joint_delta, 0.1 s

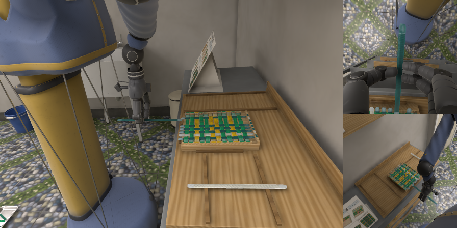R joints 86 23 -120 140 -71 -25 99, 372 -82 63, -3 0 -100, -25 97 1, 8, tips 0 -16 158, 15 14 160, -15 14 160. Torso joints 823. Base. Camera 797 -789 499, -34 82 -46, 94 34 -9

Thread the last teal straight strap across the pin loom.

R493503499487504497484492t500504498i500498498m500497499 B500500500
